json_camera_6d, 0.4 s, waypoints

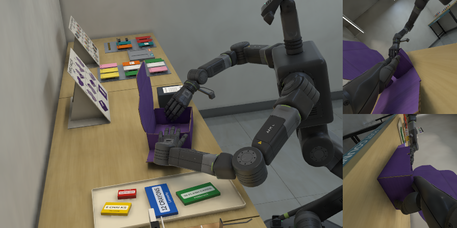R 4 17 2073, -59 77 23, -9 23 -97, 7, tips 17 37 123, 21 58 124, 4 60 125, -12 61 122, -27 64 109. L 13 154 1822, 7 55 83, -6 83 -55, 29, tips 56 -104 74, 27 -142 98, 4 -153 102, -18 -145 97, -40 -123 85. Base. Camera 1643, -8 -92 -38
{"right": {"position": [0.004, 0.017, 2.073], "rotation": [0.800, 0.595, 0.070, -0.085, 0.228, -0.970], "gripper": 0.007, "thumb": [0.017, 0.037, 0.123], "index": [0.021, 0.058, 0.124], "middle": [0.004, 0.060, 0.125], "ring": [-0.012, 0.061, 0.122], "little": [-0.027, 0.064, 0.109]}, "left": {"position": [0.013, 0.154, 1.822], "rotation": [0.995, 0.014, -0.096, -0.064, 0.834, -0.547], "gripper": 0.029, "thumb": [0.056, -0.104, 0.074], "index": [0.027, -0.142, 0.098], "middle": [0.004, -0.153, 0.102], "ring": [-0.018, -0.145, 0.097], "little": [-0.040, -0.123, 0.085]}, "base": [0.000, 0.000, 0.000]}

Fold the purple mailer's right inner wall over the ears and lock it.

{"right": {"position": [0.006, 0.035, 2.080], "rotation": [0.796, 0.601, 0.070, -0.085, 0.225, -0.971], "gripper": 0.000, "thumb": [0.015, 0.046, 0.120], "index": [0.021, 0.055, 0.124], "middle": [0.004, 0.058, 0.124], "ring": [-0.012, 0.059, 0.121], "little": [-0.028, 0.063, 0.109]}, "left": {"position": [0.016, 0.165, 1.825], "rotation": [0.994, -0.010, -0.107, -0.053, 0.817, -0.574], "gripper": 0.027, "thumb": [0.056, -0.104, 0.074], "index": [0.030, -0.140, 0.102], "middle": [0.004, -0.153, 0.102], "ring": [-0.018, -0.145, 0.097], "little": [-0.043, -0.116, 0.092]}, "base": [0.000, 0.000, 0.000]}
